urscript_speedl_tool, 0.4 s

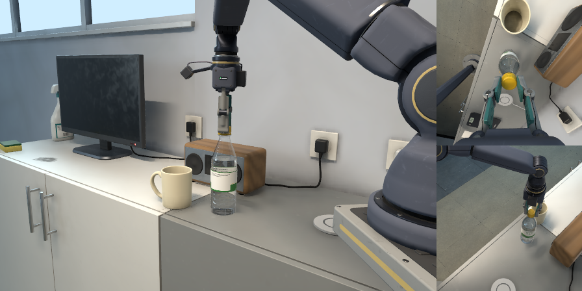R 17 128 832, 0 100 1, 16 -1 99, 30. Camera 348, 0 21 98, 100 -2 0

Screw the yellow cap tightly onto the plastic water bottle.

speedl(in_tool([0.000, 0.003, -0.028, 0.00, -0.01, 0.00]), a=5)
rq_move(127)
